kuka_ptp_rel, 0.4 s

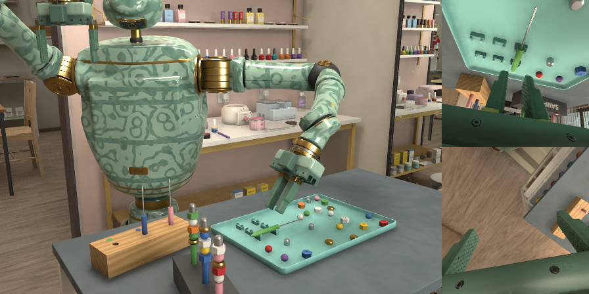R joints 144 23 -93 95 -93 125 -149, 403 -74 389, 0 0 -100, 0 100 0, 110. L joints 105 85 -111 100 131 -52 -36, 500 409 70, 40 -47 -79, 75 66 -1, 21. Torso joints 262. Base. Camera 1378 374 410, -97 -9 -23, -9 100 -1

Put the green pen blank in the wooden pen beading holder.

R: PTP_REL {A1 -0.34, A2 0.02, A3 -0.05, A4 0.14, A5 -0.06, A6 -0.27, A7 0.18}
L: PTP_REL {A1 2.02, A2 -3.36, A3 -7.20, A4 -1.81, A5 0.71, A6 6.14, A7 -3.97}
SET_torso({t1 1.8})
